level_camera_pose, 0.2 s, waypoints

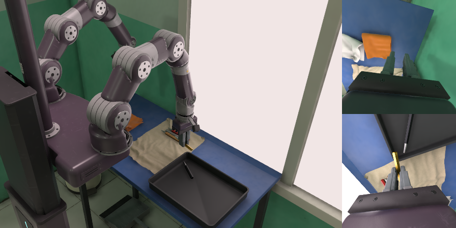R 68 956 1155, 0 100 -1, -79 0 -61, 11. L -175 878 1493, 4 100 6, 68 -8 73, 25. Base. Camera 1041, 1 58 82, 100 -1 0
R517739539500600499421500439011 L456719623504600506568492573025 B500500500

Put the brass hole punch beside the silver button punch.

R513739549499600500423499436000
